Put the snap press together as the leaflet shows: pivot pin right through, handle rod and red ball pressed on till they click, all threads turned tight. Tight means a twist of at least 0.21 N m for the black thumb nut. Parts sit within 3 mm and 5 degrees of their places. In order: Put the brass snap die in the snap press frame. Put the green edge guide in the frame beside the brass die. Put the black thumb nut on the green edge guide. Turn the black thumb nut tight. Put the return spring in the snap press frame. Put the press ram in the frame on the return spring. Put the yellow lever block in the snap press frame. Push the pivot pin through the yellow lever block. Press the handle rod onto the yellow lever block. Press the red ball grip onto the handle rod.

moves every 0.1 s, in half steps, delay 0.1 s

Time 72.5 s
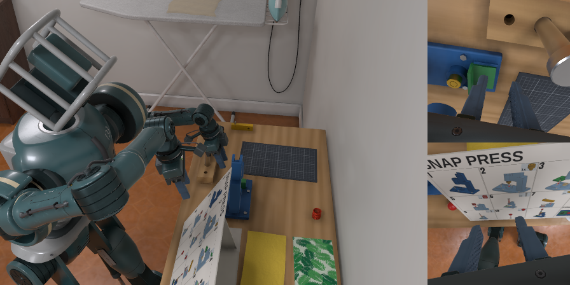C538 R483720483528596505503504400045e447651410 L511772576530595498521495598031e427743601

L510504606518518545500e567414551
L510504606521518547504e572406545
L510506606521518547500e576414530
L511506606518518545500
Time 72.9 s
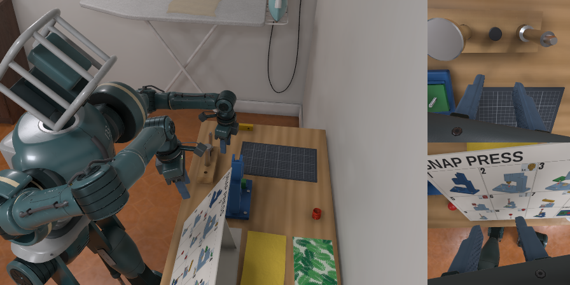C538 R483719483528596505503504400045e447651410 L513773599497599510537492593039e442726611

L508504588517516537500
L506504572514512528500
L506506564512510524500e550456493
L506506562509510523500e548476487
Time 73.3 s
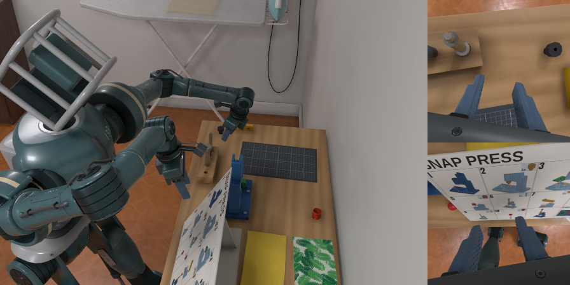C538 R483720483528596505503504400045e447651410 L515774619471593524550494587039e457712613

L504506565511510520500e541506483
L502508563511508520500
L503510561509508521500
L499518562509510521500
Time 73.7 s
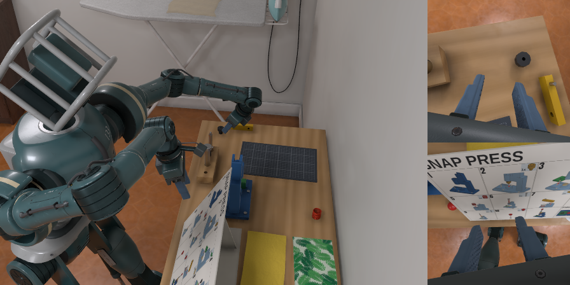C538 R483720483528596505503504400045e447651410 L516775633458585532556496583039e465712609

L495524561511510520500
L496518538507506513500
hold
L500502500
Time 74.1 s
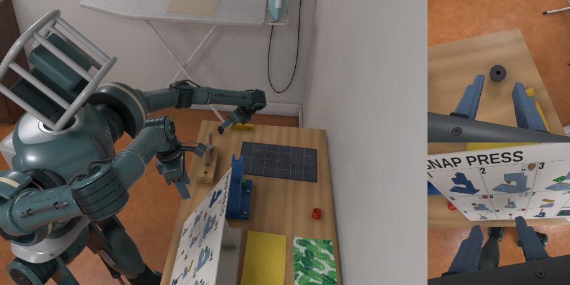C538 R483720483528596505503504400045e447651410 L515778645449577539561500580039e473718602

hold
hold
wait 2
L502500498
hold
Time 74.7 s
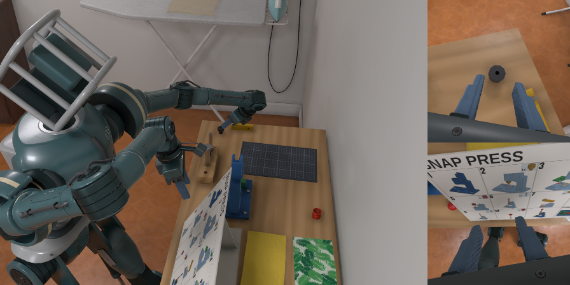C538 R483720483528596505503504400045e447651410 L515779645449577539561500579039e473719602

hold
hold
L484518510
L469536519500502502500
